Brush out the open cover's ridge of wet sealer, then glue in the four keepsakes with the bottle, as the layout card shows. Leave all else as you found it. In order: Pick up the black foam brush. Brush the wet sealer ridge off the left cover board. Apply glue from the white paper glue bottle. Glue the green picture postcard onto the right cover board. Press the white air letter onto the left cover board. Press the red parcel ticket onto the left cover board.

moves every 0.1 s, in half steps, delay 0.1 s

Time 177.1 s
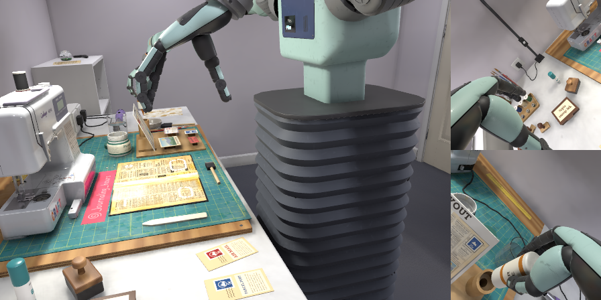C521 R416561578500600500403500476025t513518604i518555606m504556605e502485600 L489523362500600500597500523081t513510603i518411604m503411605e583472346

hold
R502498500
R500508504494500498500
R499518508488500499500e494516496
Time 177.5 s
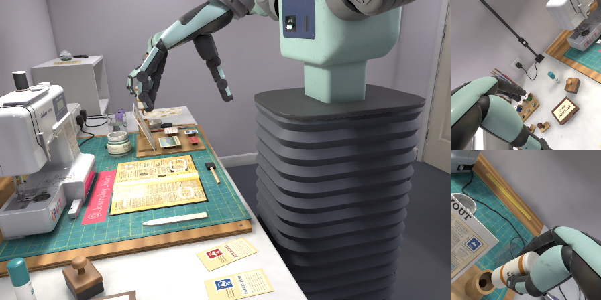C521 R416561579500600500403500476025t513518604i518555606m504556605e502485600 L490523362500600500597500523081t513510603i518411604m503411605e583472346

R499528510486500499500
R501536510484500499500
R500534506490500499500
R502528502
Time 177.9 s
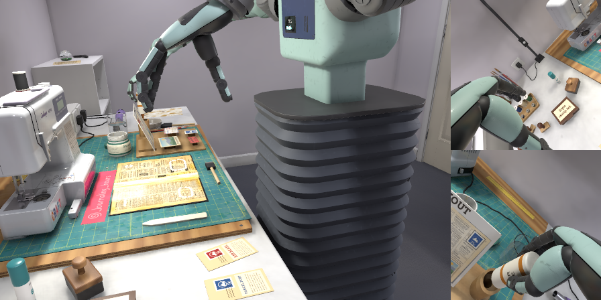C521 R415568580501599489403499476025t513518604i518555606m504556605e502491599 L489523362500600500597500523081t513510603i518411604m503411605e583472346

R504516496500500500500
R504504494
R504500496
R502500500
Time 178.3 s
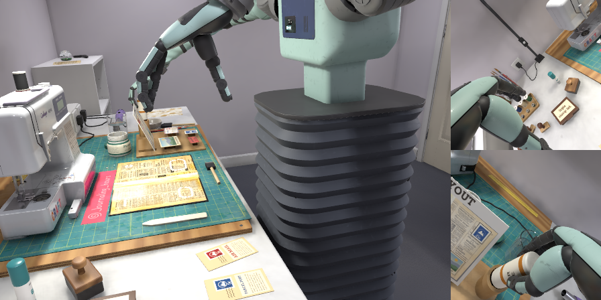C521 R415572580502599488403499476025t513518604i518555606m504556605e501495598 L489523362500600500597500523081t513510603i518411604m503411605e583472346

R500502504
R500502506
R502504500506500502500
R503504492514500503500
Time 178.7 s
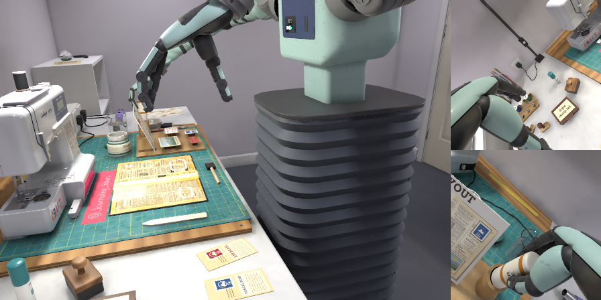C521 R415573580502599488403499476025t513518604i518555606m504556605e501496598 L489523362500600500597500523081t513510603i518411604m503411605e583472346

R505504488516500505500t502512498
R505506488514500505500e483476491
R505508492e487492493
R504510496504500500500e494504494
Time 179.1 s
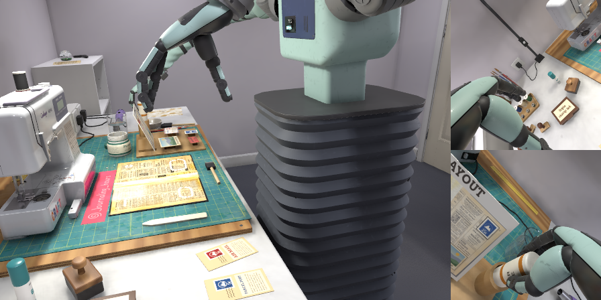C521 R416576579499600499403498476025t514518605i518555606m504556605e498491597 L490523362500600500597500523081t513510603i518411604m503411605e583472346

R502510500502500500500
R500506500
R502502500
hold
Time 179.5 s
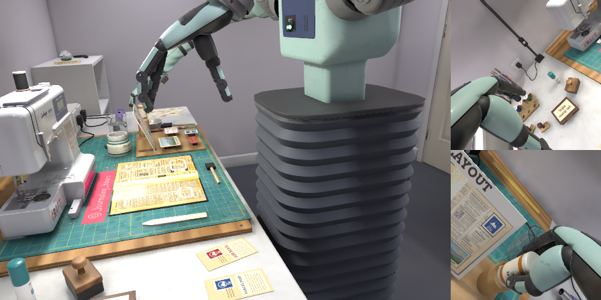C521 R416578578499600500403499476025t514518605i518555606m504556605e497493596 L489523362500600500597500523081t513510603i518411604m503411605e583471346

hold
hold
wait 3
R502496498
Rt500512498
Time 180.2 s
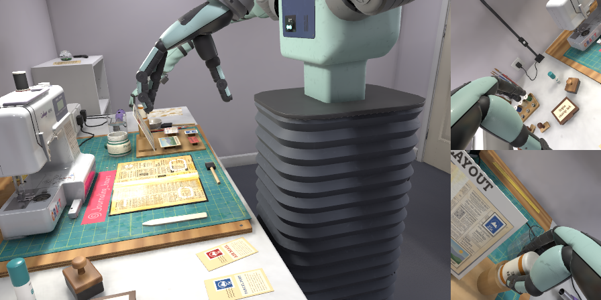C521 R416578578499600500403499476025t514518605i518555606m504556605e497493596 L489523362500600500597500523081t513510603i518411604m503411605e583471346

hold
hold
Rt500506499i499496499m500498499
Rt501500500i500501500m500499500
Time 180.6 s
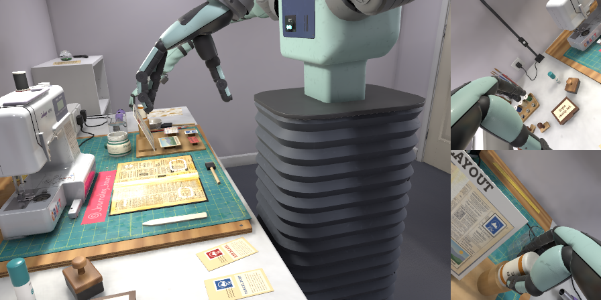C521 R416578578499600500403499476025t513517605i518555606m504556605e497493596 L489523362500600500597500523081t513510603i518411604m503411605e583471346

Rt501499500m500501500
Rt500499500i500502500m500502500
Rt500498500i500502500m500503500
Rt500497500i500503500m500503500
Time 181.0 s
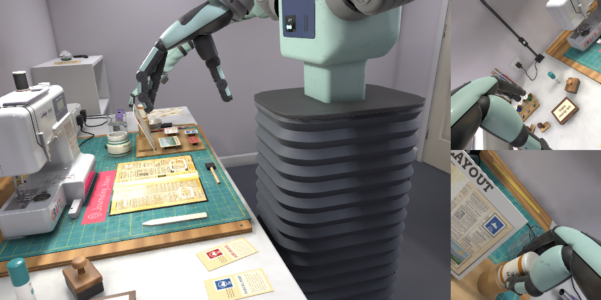C521 R416578578499600500403499476029t514516605i518557606m504557605e497493596 L490523362500600500597500523081t513510603i518411604m503411605e583471346

Rt500493500i500510500m500509500
Rt499489500i500515500m500514500
Rt499485500i500518500m500517500
Rt499484499i500517499m500517500
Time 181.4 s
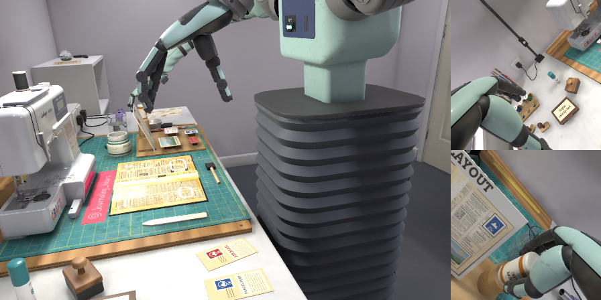C521 R416578578499600500403499476045t513509605i518566606m504566605e497493596 L490523362500600500597500523081t513510603i518411604m503411605e583471346

Rt500490499
hold
Rt500499500
hold
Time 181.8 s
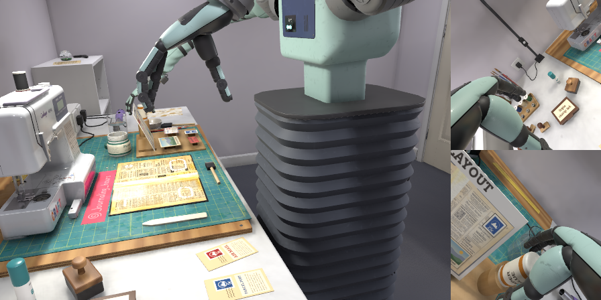C521 R416578578499600500403499476076t513495604i518583605m504583605e497493596 L490523362500600500597500523081t513510603i518411604m503411605e583471346

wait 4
R502488500
R502470500
R506450502
R510438501
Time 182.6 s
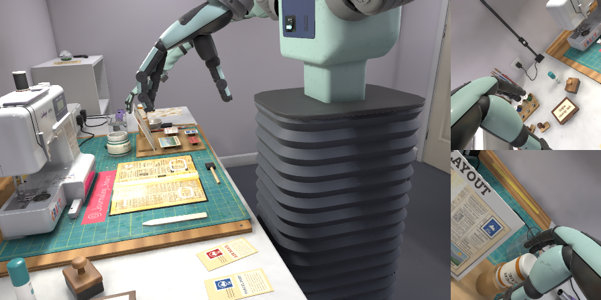C521 R416576578498600500403499476076t513495604i518583605m504583605e498491597 L489523362500600500597500523081t513510603i518411604m503411605e583471346

R524444504
R547466510
R567486513498500498500
R583498512
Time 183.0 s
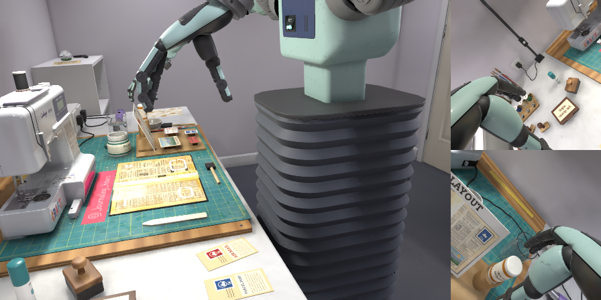C521 R421565579498600501403498476076t513495604i518583605m504583605e504482601 L489523361500600500597500523081t513510603i518411604m503411605e583471346

R582512496500498498500
R568526467
R550536442500498498500
R534544425498498498500
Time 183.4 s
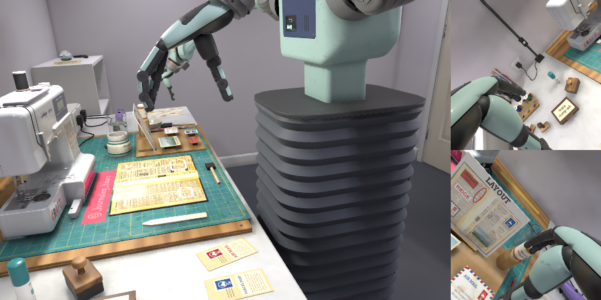C521 R437568578499600500403499476076t513495604i518583605m504583605e512477604 L490523362500600500597500523081t513510603i518411604m503411605e583471346

R528546418498498500500
R528548418500498500500
R528546420500498500500
R526542424
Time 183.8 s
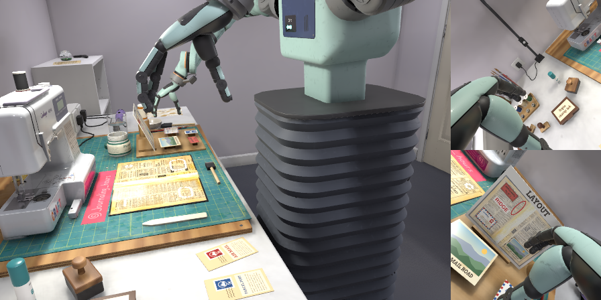C521 R444579560500600500403500474076t513495604i518583605m504583605e511489604 L489523361500600500597500523081t513510603i518411604m503411605e583471346

R521536438500498500500e485552485
R515524455
R510514471
hold
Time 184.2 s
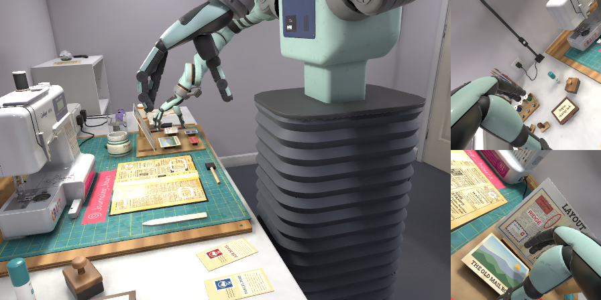C521 R448587546500600500404500473076t513495604i518583605m504583605e508501601 L490523361500600500597500523081t513510603i518411604m503411605e583472346

hold
hold
R502498502500498500500
R500500500
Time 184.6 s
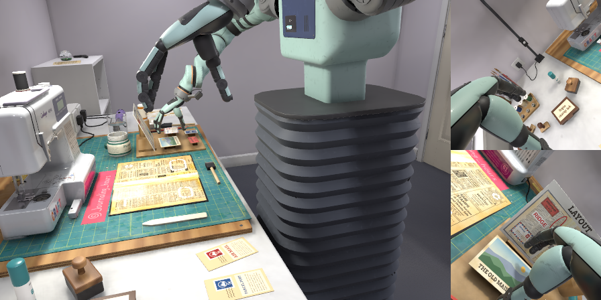C521 R449588545500600500404500473076t513495604i518583605m504583605e508502601 L490523362500600500597500523081t513510603i518411604m503411605e583472346

R496512498
R494526496
R494534496
R496536498
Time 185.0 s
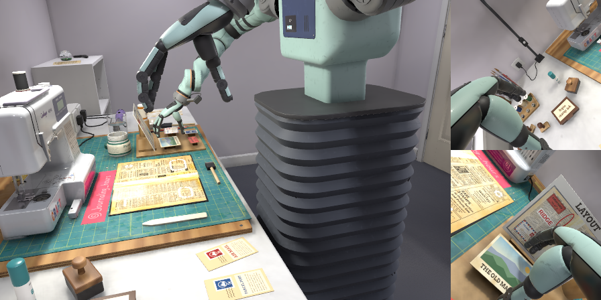C521 R448592544500600500404500472076t513495604i518583605m504583605e507505600 L490523361500600500597500523081t513510603i518411604m503411605e583472346

R498530500
R502522500
R502512500
hold
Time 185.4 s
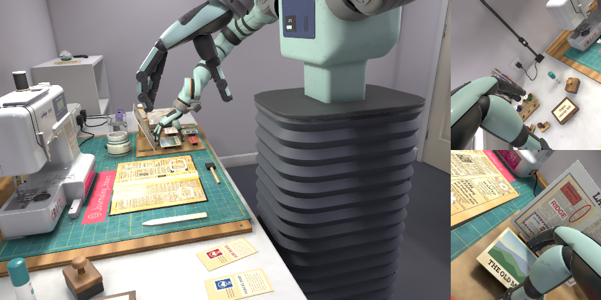C521 R447599544500600500404500472076t513495604i518583605m504583605e507511598 L490523361500600500597500523081t513510603i518411604m503411605e583472346

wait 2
Rt500505500i500495500m500495500
hold
Rt500503500i500498500m499500500
Rt500503501i500497501m500499500
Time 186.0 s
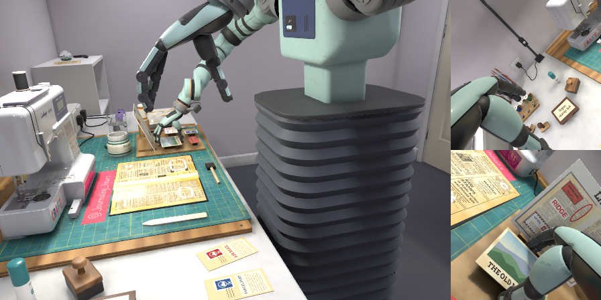C521 R447599544500600500404500472068t513499605i518579605m504579605e507511597 L490523361500600500597500523081t513510603i518411604m503411605e583472346

hold
Rt500503500
Rm500499500
hold
R502492502
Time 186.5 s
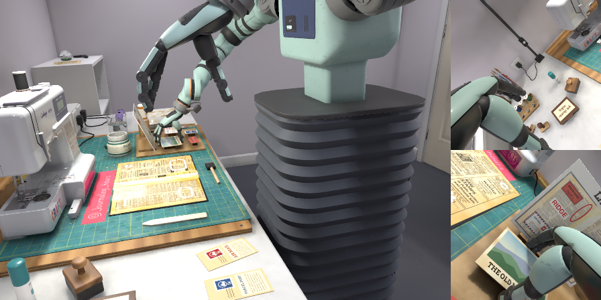C521 R447599544500600500404500472067t513500605i518579606m504579605e507511598 L490523361500600500597500523081t513510603i518411604m503411605e583472346

R502482502
R504470498
R510462493
R514466479
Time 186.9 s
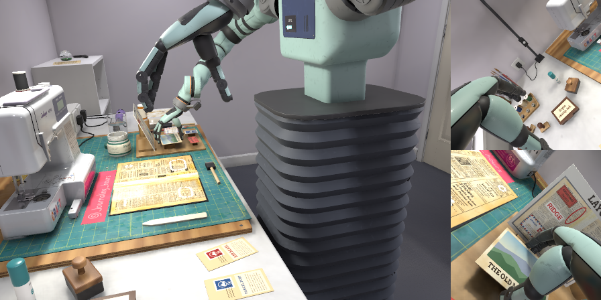C521 R447596544500600500404500472067t513500604i518579606m504579605e507509599 L490523361500600500597500523081t513510603i518411604m503411605e583472346

R519480458500502500500
R521494436
R524504418498502500500e484548471
R525508408498504500500e479558460
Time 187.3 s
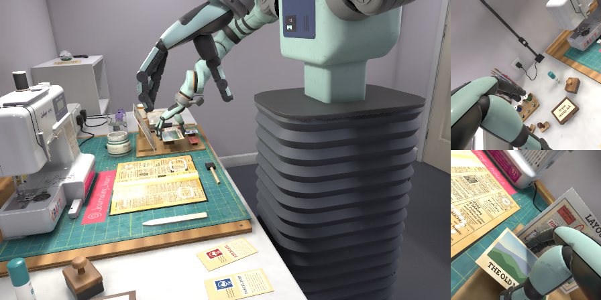C521 R451592535500600500404500473067t513500604i518579606m504579605e506511597 L490523362500600500597500523081t513510603i518411604m503411605e583472346

R527508406
R527508412500502500500
R526508416500502500500
R521506430500502500500
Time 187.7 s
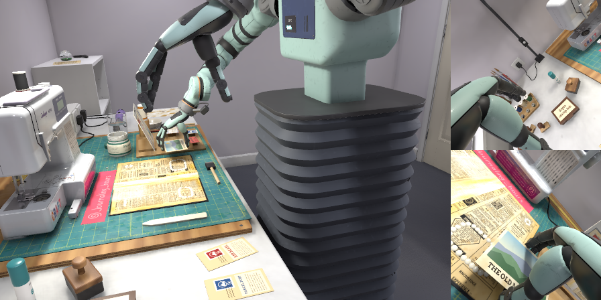C521 R456594515500600500403500476067t513500604i518579606m504579605e503525587 L489523361500600500597500523081t513510603i518411604m503411605e583472346

R516504451
R510500471
R503498490
R502498500
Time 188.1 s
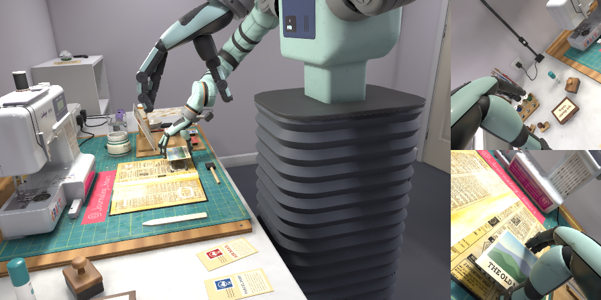C521 R460595503500600500403500476067t513500604i518579606m504579605e502533579 L490523361500600500597500523081t513510603i518411604m503411605e583472346

hold
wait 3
R500498502
hold
hold
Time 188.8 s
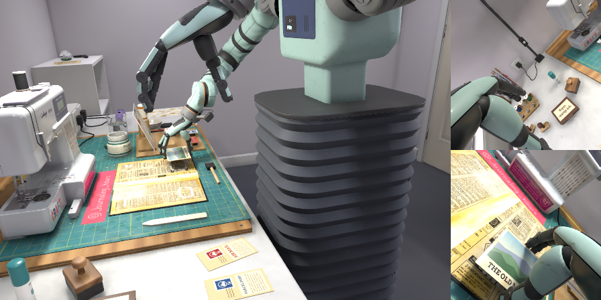C521 R460596503500600500403500476067t513500604i518579606m504579605e502533579 L490523361500600500597500523081t513510603i518411604m503411605e583472346

R500512500500504500500e497504492
R500526498500506500500
R500526498
R502520500
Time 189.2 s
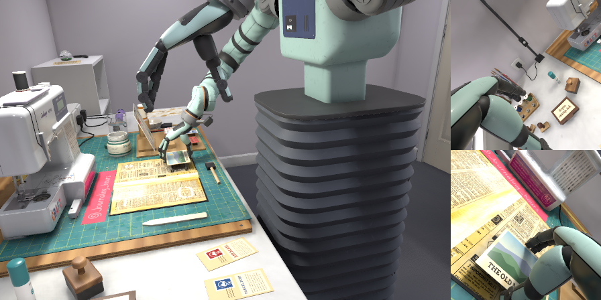C521 R459600502500600500402500479067t513500604i518579606m504579605e502534577 L490523361500600500597500523081t513510603i518411604m503411605e583472346

R502510502
hold
hold
Rt500501500i500499500
